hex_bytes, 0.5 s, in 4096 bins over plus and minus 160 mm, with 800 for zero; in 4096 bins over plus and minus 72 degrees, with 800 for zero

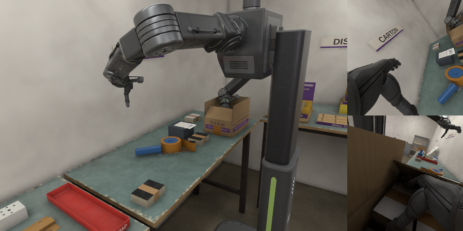R 324 458 1284, 29 88 -37, -61 -13 -78, 81, tips 16 -16 100, 22 84 106, 1 97 103, -13 97 99, -24 84 88. L -192 202 905, -2 94 35, 6 35 -94, 81, tips 12 29 91, 18 -107 92, 3 -108 94, -11 -108 90, -25 -103 72. Base. Camera 531, -1 30 95, 100 4 0

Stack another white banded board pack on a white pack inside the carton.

8BF6DE6A58307E08150007E474A77B7D292D74C8288B574D81589A77A7E98E2740800800800800800800000800800800800800800800800800800800800800800800800800800
